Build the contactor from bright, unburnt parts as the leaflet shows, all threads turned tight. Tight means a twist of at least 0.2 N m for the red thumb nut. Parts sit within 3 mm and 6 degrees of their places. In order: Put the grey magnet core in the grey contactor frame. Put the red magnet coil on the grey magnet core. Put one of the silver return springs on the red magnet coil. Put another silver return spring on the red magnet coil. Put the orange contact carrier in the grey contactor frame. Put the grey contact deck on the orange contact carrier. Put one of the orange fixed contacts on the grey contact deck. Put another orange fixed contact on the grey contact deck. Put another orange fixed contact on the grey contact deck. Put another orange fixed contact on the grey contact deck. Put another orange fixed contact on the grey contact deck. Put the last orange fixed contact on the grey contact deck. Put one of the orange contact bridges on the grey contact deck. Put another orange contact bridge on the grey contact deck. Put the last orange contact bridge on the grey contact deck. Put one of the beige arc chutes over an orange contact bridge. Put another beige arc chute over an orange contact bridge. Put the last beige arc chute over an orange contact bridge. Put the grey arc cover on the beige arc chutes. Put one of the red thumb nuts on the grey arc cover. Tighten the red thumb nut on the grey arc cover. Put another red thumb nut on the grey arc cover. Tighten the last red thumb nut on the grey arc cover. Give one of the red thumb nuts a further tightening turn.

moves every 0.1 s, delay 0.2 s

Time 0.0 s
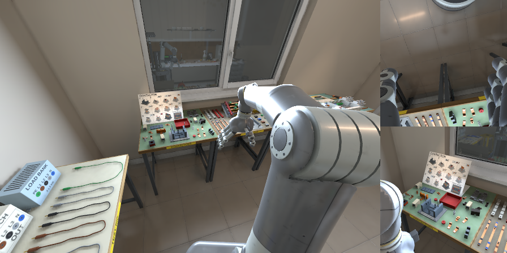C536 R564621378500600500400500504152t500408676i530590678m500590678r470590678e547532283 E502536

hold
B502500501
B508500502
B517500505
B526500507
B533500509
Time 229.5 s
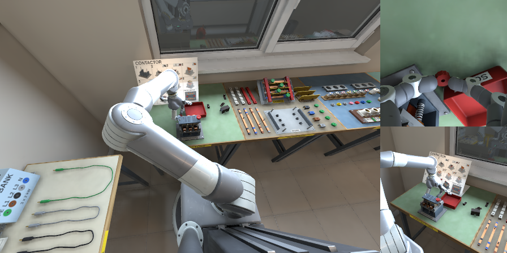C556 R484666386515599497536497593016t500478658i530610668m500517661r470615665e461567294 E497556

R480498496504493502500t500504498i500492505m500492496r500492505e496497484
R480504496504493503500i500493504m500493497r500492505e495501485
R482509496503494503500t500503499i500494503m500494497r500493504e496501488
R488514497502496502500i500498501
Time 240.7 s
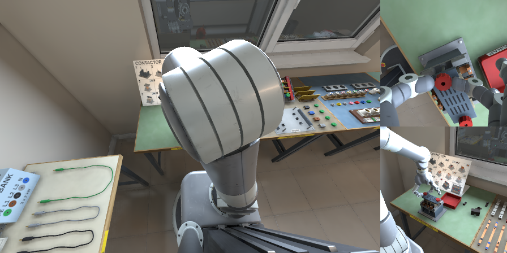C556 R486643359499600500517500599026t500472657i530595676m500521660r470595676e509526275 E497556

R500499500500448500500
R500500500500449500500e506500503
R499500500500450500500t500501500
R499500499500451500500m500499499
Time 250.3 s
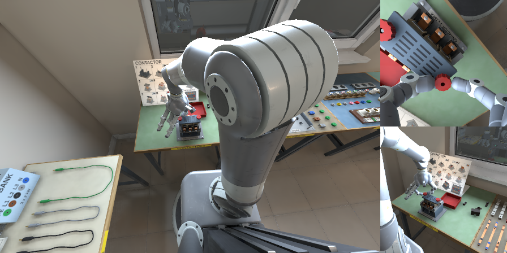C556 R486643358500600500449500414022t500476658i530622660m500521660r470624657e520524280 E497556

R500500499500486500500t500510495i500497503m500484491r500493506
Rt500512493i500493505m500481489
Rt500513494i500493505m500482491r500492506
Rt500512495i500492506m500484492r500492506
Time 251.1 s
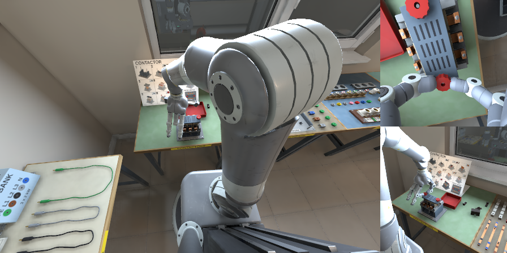C556 R486643358500600499474500403017t500478657i530607670m500519659r470610669e520524280 E497556

R500500500500548500500t500507496i500493503m500490495r500492505
R500500500500548499500t500506497i500494503m500490496r500493504
R500500500500548499500i500495502m500491496r500496502
R500500500500548500500i500495502
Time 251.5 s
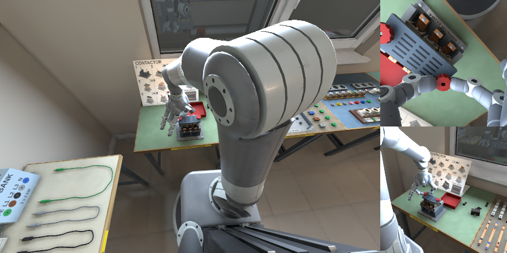C556 R486643358500600499419500442018t500478657i530599674m500519659r470601674e519524280 E497556

R500500500500549500500r500499500e494501497
R500500500500550500500
R500500500500550500500r500498501
R500500501500550500500r500497501
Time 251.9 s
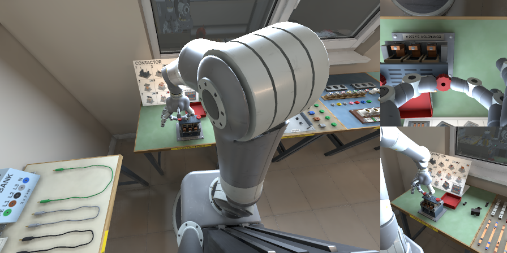C556 R486643358500600499401500514018t500478657i530595676m500519659r470598675e517524279 E497556

R500500501500550500500e493501496
R500500500500550500500
R501500500500550500500
R501500500500551500500
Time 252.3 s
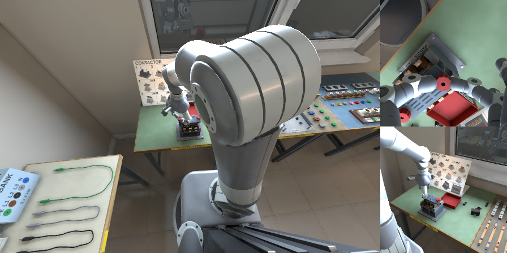C556 R486643359499600500439500579018t500478657i530595676m500519659r470595676e514525277 E497556

R501500500500550500500e489502495
R501500500500551500500
R501500500500552500500
R501500500500547500500t500504498m500495498
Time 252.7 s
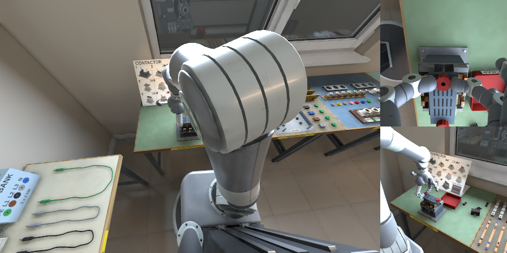C556 R486643359499600501513499599018t500478657i530595676m500519659r470595676e510525275 E497556

R501500500500537500500t500501500m500499500e486504494
R501500500500514500500t500499500m500501500
R501500500500479500500t500497500m500502500
R501500500500455500500m500502500
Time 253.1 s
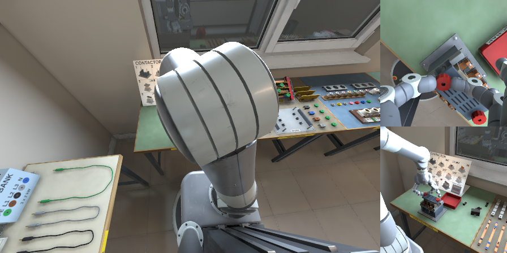C556 R486643359500600501560499580020t500477658i530595676m500520660r470595676e506527273 E497556

R500500500500448500500
R499500500500448500500
R499500500500449500500
R500499500499450500500i500513493m500501500r500513493e505500503
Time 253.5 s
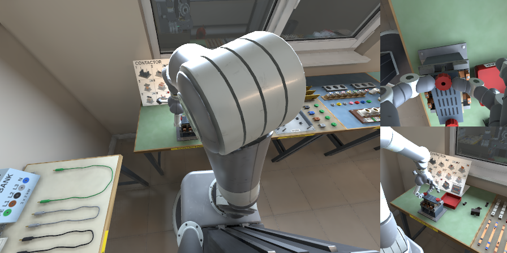C556 R486643359500600501491499600024t500475658i530595676m500522660r470595676e513525276 E497556

R500499500499450500500i500520489r500520489
R499500500500450500500i500520488r500519489
R500500500500450500500i500514491r500514491
R500500499500451500500i500510492r500510492
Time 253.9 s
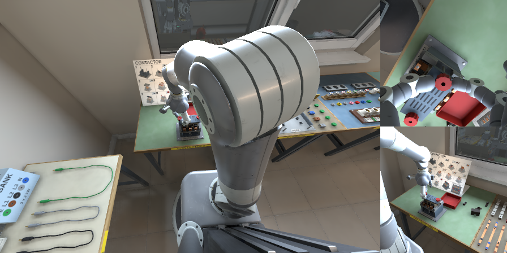C556 R486642359500600500423500564025t500474657i530612667m500523660r470612667e516525278 E497556

R500500500500451500500i500508494r500508494
R500500500500450500500r500504496e501499501
R500500500500451500500i500503497r500504496
R500500499500451500500i500501499
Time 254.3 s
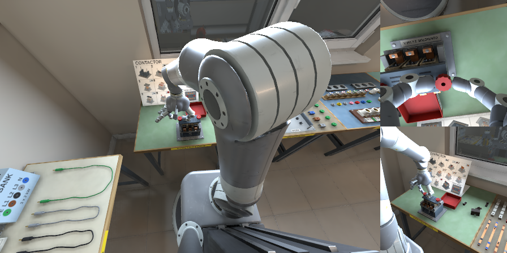C556 R486643358500600500400500492025t500474658i530623658m500523660r470622660e517524279 E497556

R501500500500450500500
R501500500500450500500m500498500r500501499
R500500500500451500500t500502500m500498499
R500500500500452500500t500501500m500499500
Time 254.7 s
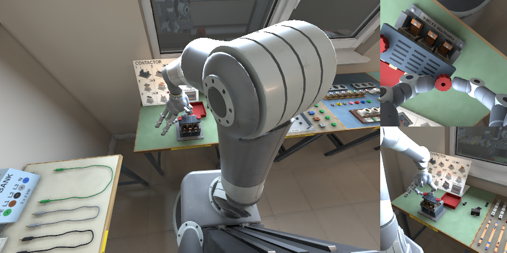C556 R486643358500600500434500425025t500474658i530624657m500523660r470624657e519524280 E497556

R500500500500481500500t500505500m500496500
R499500500500521500500t500503499m500495498r500500501
R499500500500543500500t500509496i500495505m500486493r500495504e494501498
R500500500500549500500t500514493i500493506m500478487r500493506
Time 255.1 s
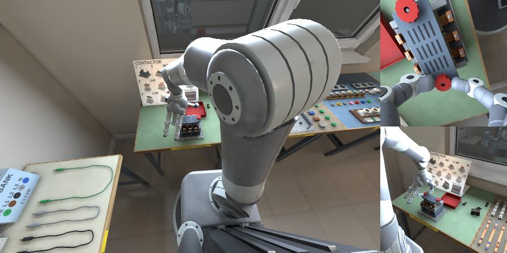C556 R486643358500600500454500411021t500476658i530624657m500520660r470624657e520524280 E497556

R500499500500549500500t500513493i500493506r500492506
R500499500500548500500t500513494i500492506m500481490r500492506
R500499500500548500500t500511495i500492506m500484492r500492506
R500499500500549500500t500510495i500492506m500485493r500492505e495500497
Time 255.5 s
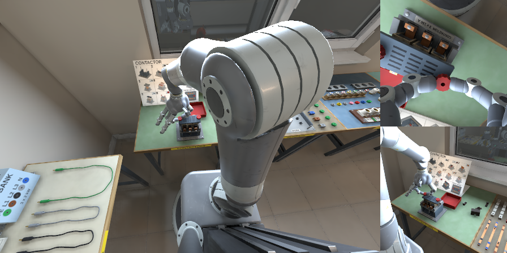C556 R486643358500600499406500466017t500478657i530617664m500518659r470616664e518524279 E497556

R500499500500550500500t500509496i500492505m500487494r500492505
R500499500500550500500t500508496i500493505m500488494r500492505
R501500500500550500500t500507497i500495503m500489495r500492505
R500500500500550500500t500506497i500496502m500491496r500492505e494501496
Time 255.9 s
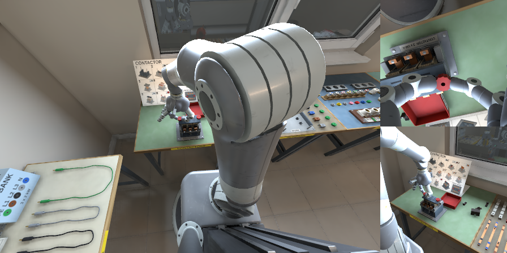C556 R486643358500600500409500542017t500478657i530607671m500519659r470607670e516524278 E497556

R500500500500550500500i500499500r500491504
R501500500500550500500t500505497i500498501m500492496r500493503
R501500500500551500500i500496502r500495502e492501495
R501500500500551500500
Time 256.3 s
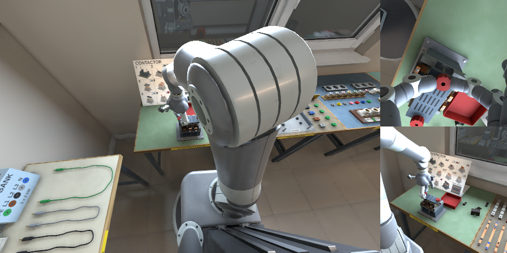C556 R486643359499600500465500594018t500478657i530604672m500519659r470596675e514525277 E497556

R501500500500551500500
R501500500500551500500t500505498i500498501m500493497e486504493
R500500500500542500500t500502499i500501500m500497499
R500500500500530500500t500499500m500501500r500501500
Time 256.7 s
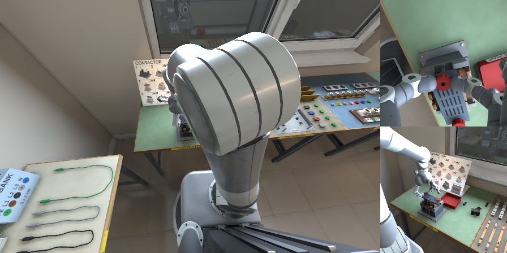C556 R486643359499600501542500591018t500477657i530600674m500519659r470595676e508526274 E497556

R501499500500517500500t500498500i500501499m500502500
Rt500497500m500502500
Rm500502500
Rr500499500
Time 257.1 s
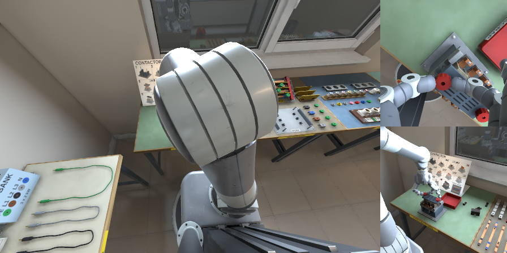C556 R486643359500600501567500574022t500475658i530600674m500521660r470596676e506527273 E497556

R500500500500497500500
R500500500500479500500i500504498r500503498
R500500500500459500500i500513492m500501500r500516492
R500500500500450500500i500516490r500520489
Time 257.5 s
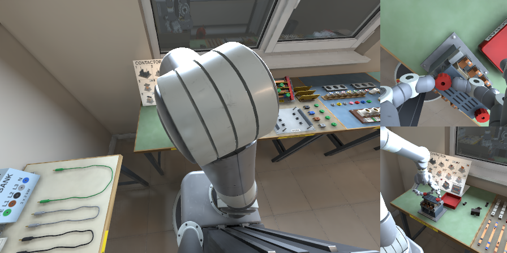C556 R486643359500600501556499583025t500474657i530601673m500522660r470595676e507526274 E497556

R500500500500448500500i500516489r500519488e510498506
R500500500500449500500i500510492r500513491
R499500500500450500500i500507494r500509493
R500499500500450500500i500505496r500506495
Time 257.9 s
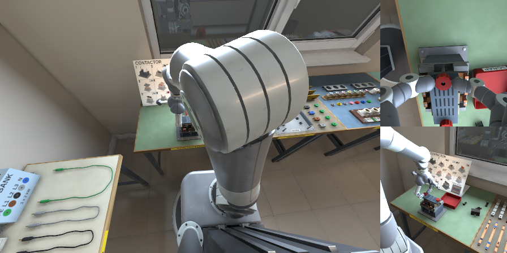C556 R486643359499600501480499598026t500474657i530619662m500523660r470617663e513525276 E497556

R500499500500451500500i500504497r500504496
R500500500500451500500
R500500500500450500500r500502498
R500500499500450500500e500500502
